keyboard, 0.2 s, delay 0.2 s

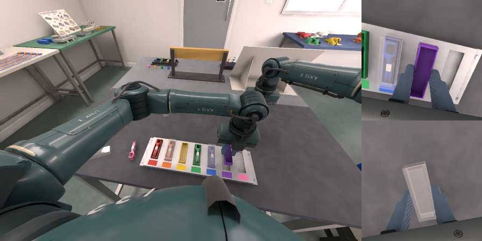R 311 392 420, 0 100 -1, 99 0 -16, 30. L 172 412 245, 0 100 1, 99 0 -17, 25. Base. Head 13 46. Camera 469, 0 72 70, 100 0 0

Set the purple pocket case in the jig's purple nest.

R> x9 L> a1 f8 s4 x6
